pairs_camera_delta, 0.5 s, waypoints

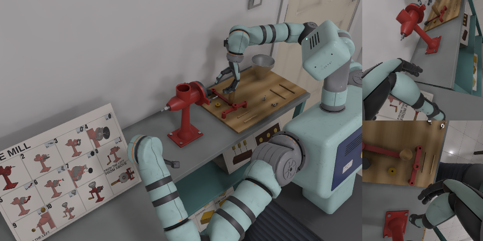R 157 -137 1337, -71 64 30, 71 63 31, 33, tips 13 19 104, 20 65 105, 5 64 105. L -76 142 1036, 0 74 67, -1 67 -74, 81, tips 13 10 103, 18 -89 104, 3 -89 105. Base. Camera 1779, 0 -75 -67

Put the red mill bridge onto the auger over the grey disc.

R: position x=+52 y=+25 z=+49 rotation rx=+0.3 ry=+31.3 rz=-8.9 grip=+5 thumb thumb_x=+0 thumb_y=-5 thumb_z=+0 index index_x=+0 index_y=+0 index_z=+0 middle middle_x=+0 middle_y=+0 middle_z=+0 | L: position x=+0 y=+0 z=+0 | base forward=+0 left=+0 turn_left=+0.0
